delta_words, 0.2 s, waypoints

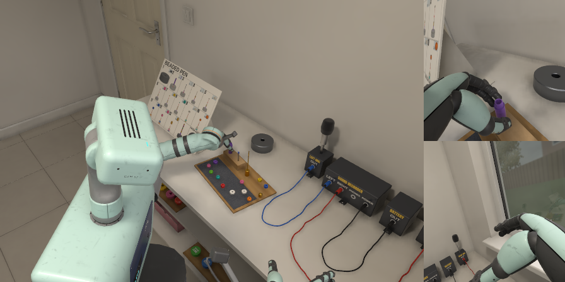R 151 543 331, 45 44 78, 90 -21 -39, 81, tips 13 -10 103, 18 89 104, 3 90 105. L 74 908 1127, 55 82 16, 27 0 -96, 28, tips 13 -19 105, 20 -60 105, 5 -60 105. Base. Camera 981, 0 62 79, 100 0 0

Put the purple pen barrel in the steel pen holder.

R right 0 L right 0 close 8t500496500i500505500m500505500 B500500500
